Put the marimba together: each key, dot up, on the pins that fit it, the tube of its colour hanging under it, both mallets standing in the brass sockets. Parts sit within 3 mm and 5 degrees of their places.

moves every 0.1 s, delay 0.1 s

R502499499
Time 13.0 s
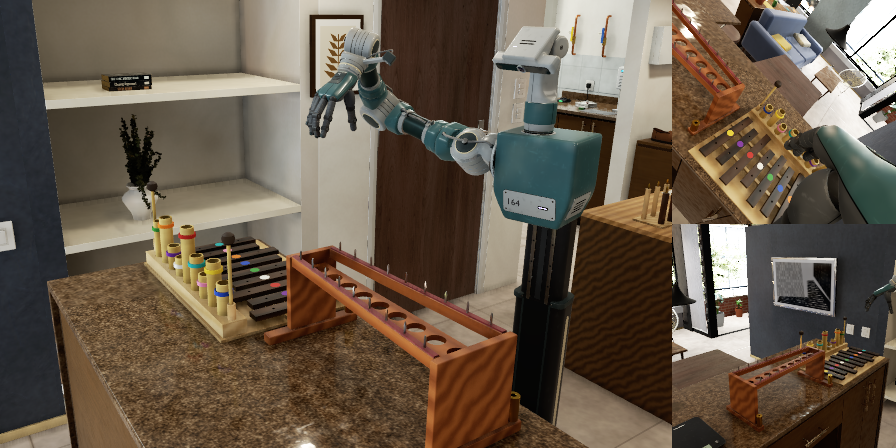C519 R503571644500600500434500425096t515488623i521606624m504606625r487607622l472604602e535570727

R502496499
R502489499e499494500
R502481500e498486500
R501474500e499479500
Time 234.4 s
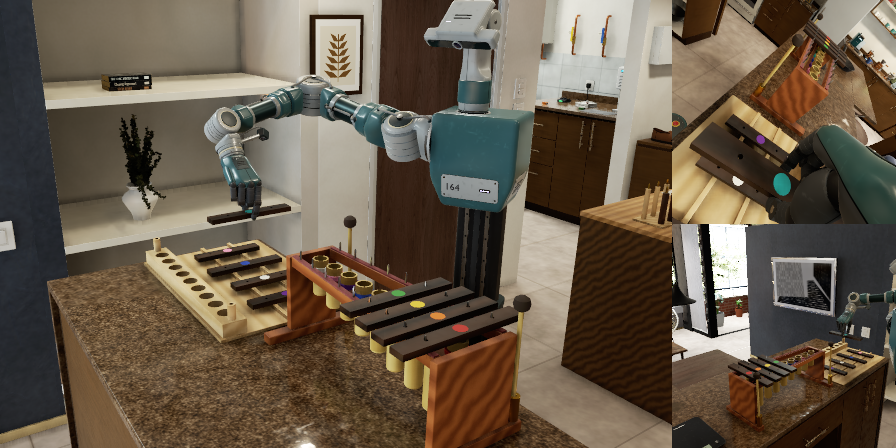C519 R452617624501600500556499417015t515526624i515568625m506545563r490542556l478542551e486558705

R531470449
R531470449499500499500
R531471449
R532473448
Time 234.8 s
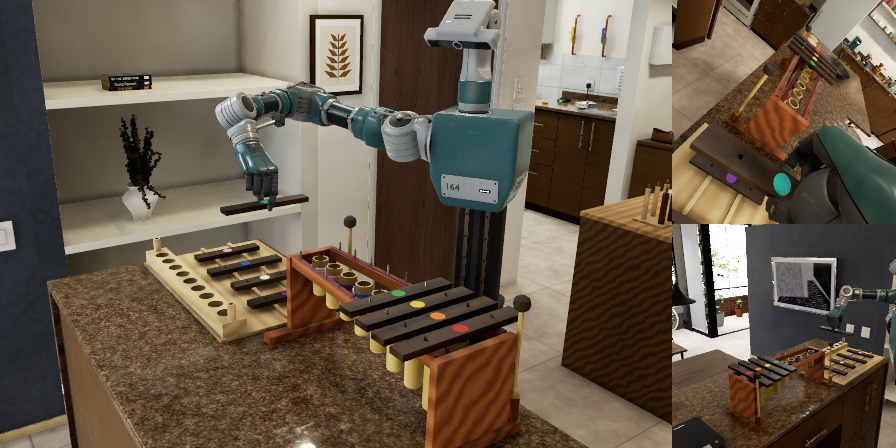C519 R464605604501600500556499417015t515526624i515568625m506545563r490542556l478542551e478563697

R534480447499500500500
R537488446
R539496446
R540501447e484525438
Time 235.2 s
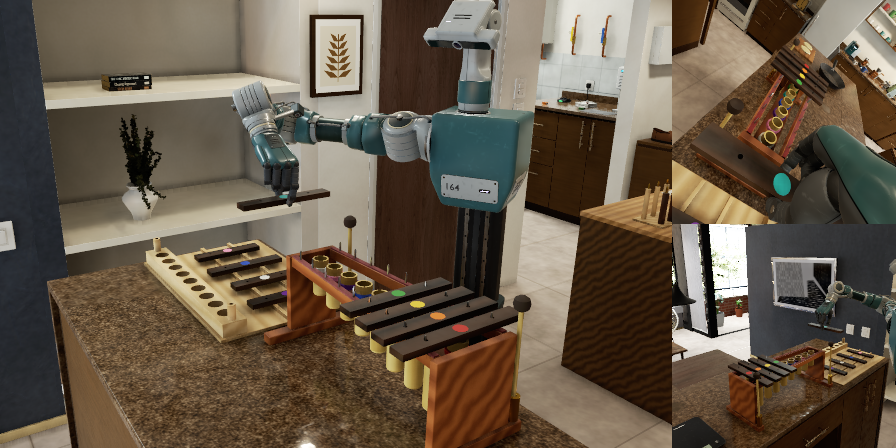C519 R478597582501600499556498417015t515526624i515568625m506545563r490542556l478542551e466576677

R540503447e489519440
R541503448
R541504448
R540504447
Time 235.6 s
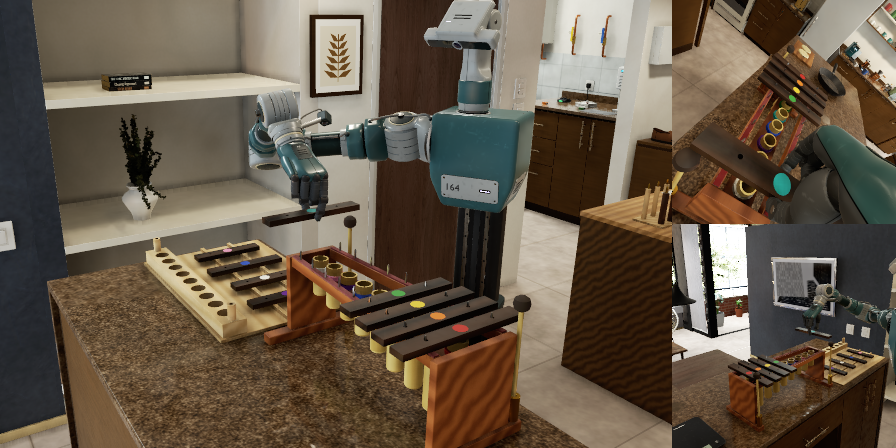C519 R491598562501600499556498417015t515526624i515568625m506545563r490542556l478542551e460585650

R540504447
R540504448
R540504448
R538505449
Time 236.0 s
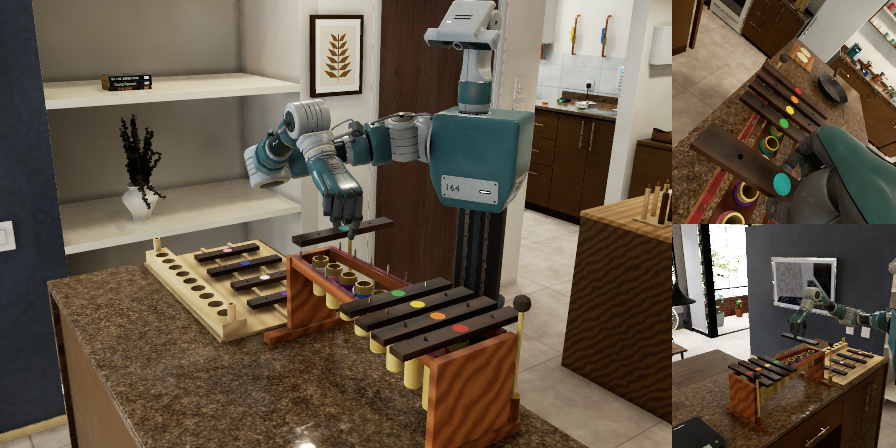C519 R509599538501600499556499417015t515526624i515568625m506545563r490542556l478542551e464589623

R532512457
R524520468
R514524483
R505522494e502509501
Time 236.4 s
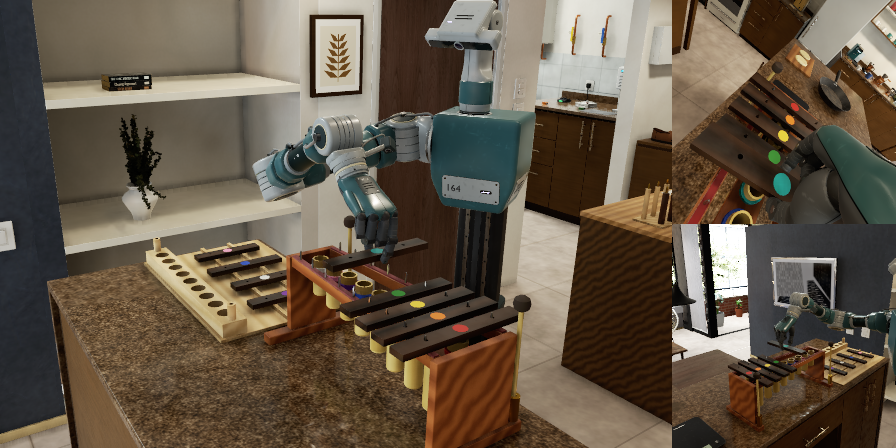C519 R523604519501600499556499417015t515526624i515568625m506545563r490542556l478542551e472591604

R501513500
hold
R502500501
hold
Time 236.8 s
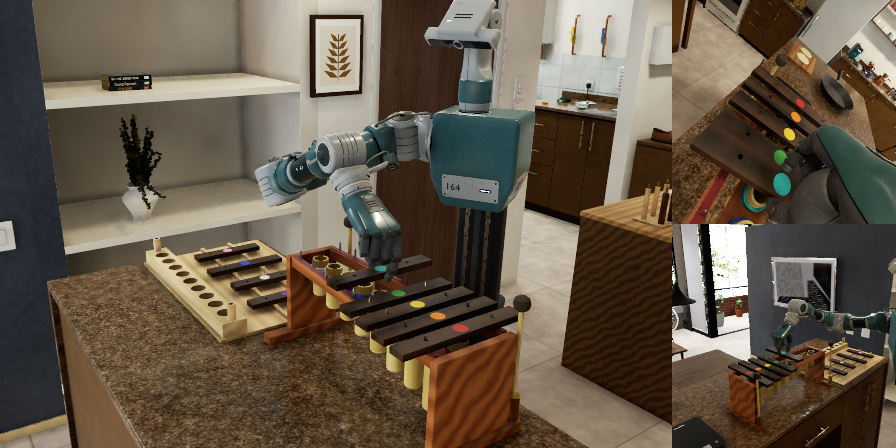C519 R524610518501600498556498417015t515526624i515568625m506545563r490542556l478542551e473593605

hold
hold
hold
R501500502
hold
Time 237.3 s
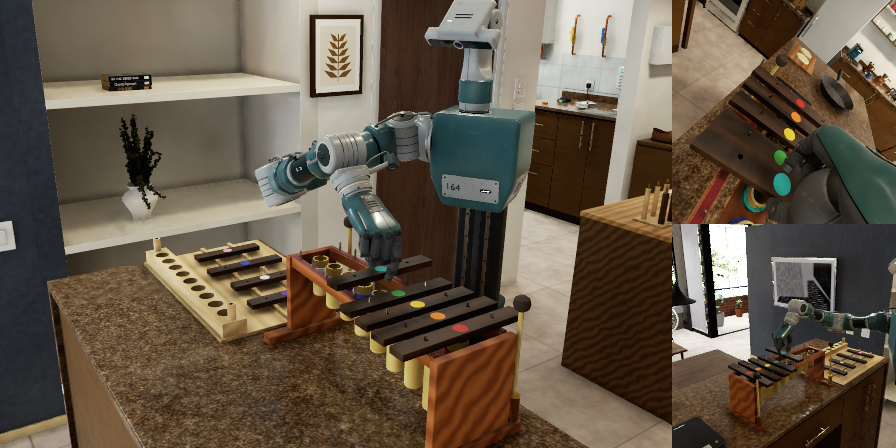C519 R524610518501600498556498417015t515526624i515568625m506545563r490542556l478542551e473593605

hold
R502499501t502516495
hold
R502500501
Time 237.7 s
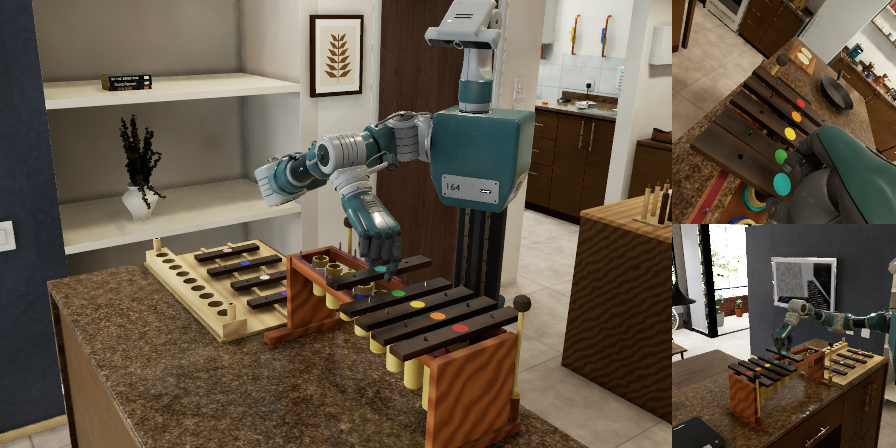C519 R524610518501600498556498417015t515526624i515568625m506545563r490542556l478542551e472593605

R502503500500501500500
R502505500
R502505501
R501505501
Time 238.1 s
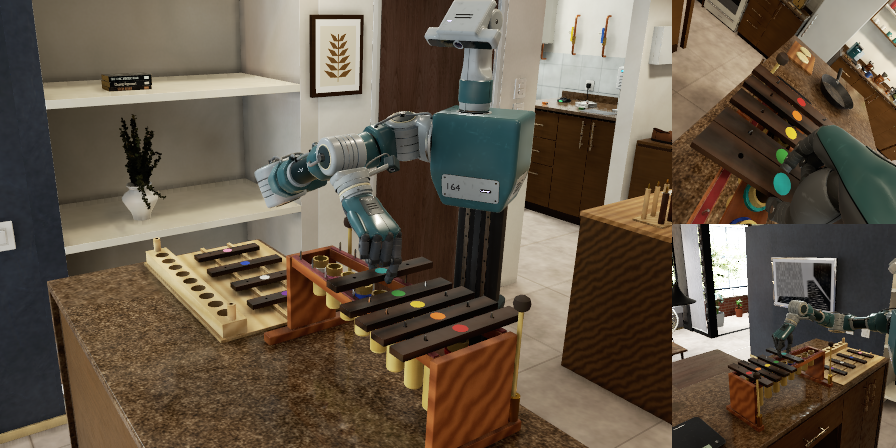C519 R524611518501600498555498417015t516526624i515568625m506545563r490542556l478542551e472594605

R501505501
R502504500
hold
R502500501
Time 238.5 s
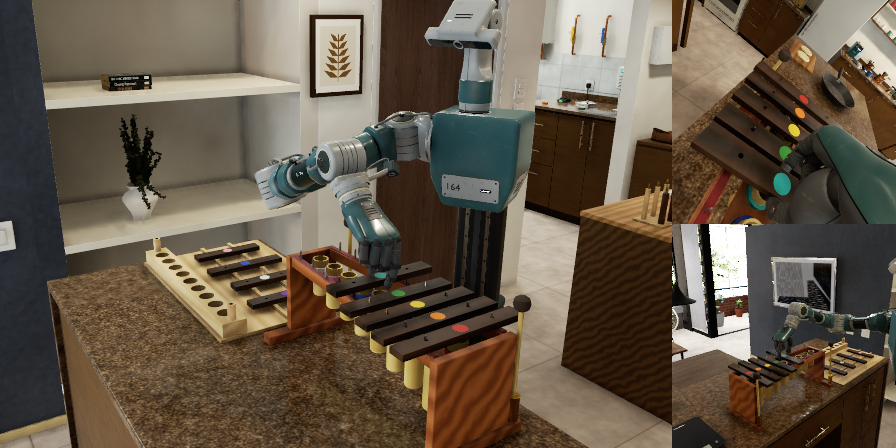C519 R524614518501600498555498417015t516526624i515568625m506545563r490542556l478542551e472595606

hold
hold
R501505500
R501510500499499501500t501512498i501488497
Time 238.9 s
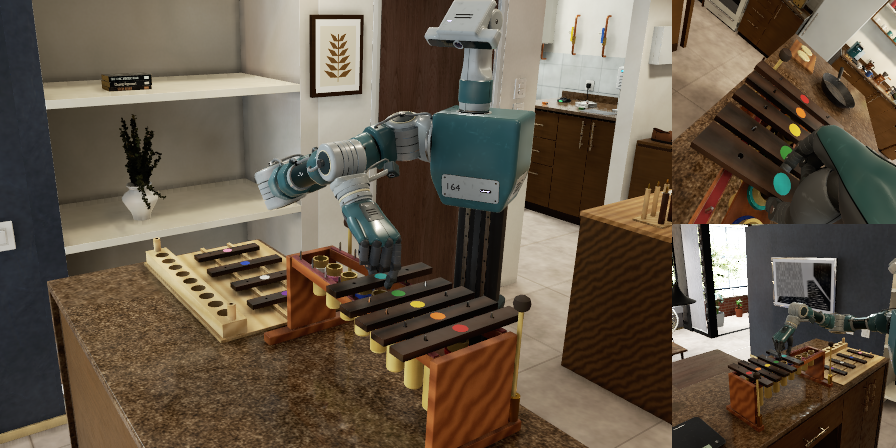C519 R524614518501600498555498417015t516526624i515568625m506545563r490542556l478542551e472595606

R501509501t500504499i500496499
Rt500499500i500501500
hold
Rt500498500i500502500
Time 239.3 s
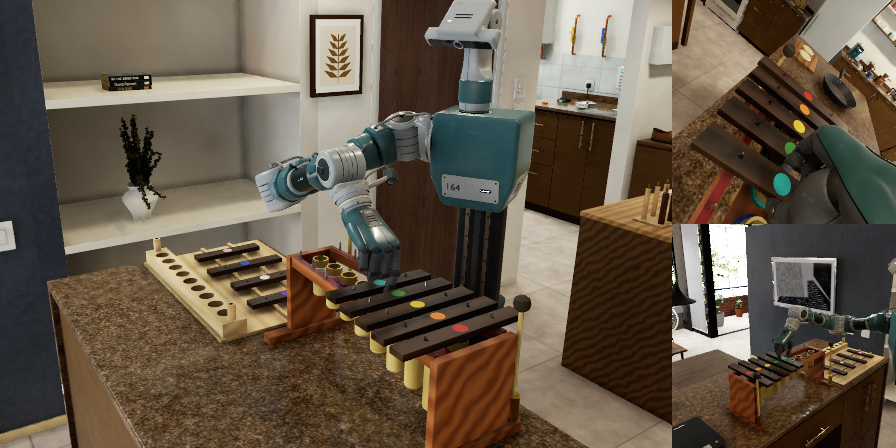C519 R523617518501600498556497417016t515525624i515568625m506545563r490542556l478542551e472596607

Rt500498500i500502500
hold
Rm500499502r500499501l500499501
hold
hold
